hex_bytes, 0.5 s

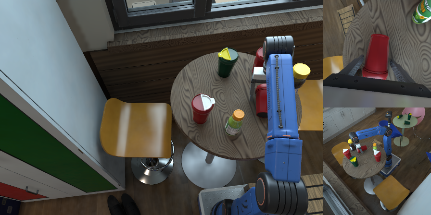R 408 853 536, 13 98 -16, -95 17 27, 101. Camera 1907, -6 86 51, 100 7 0

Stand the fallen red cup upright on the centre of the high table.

7FD7F77FE8057F880085F
